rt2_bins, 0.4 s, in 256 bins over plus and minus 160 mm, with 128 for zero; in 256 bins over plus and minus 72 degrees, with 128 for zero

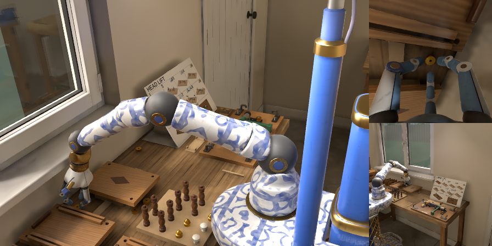R 695 163 42, 22 6 -97, 94 -27 20, 33, tips 0 -24 146, 21 12 147, -21 12 147. Base. Camera -152 901 893, 43 -77 -47, -89 -46 -5

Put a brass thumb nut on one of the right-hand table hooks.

0 130 128 120 128 128 128 196 128 128 128 128 128 128 128 128 128 128 128 128
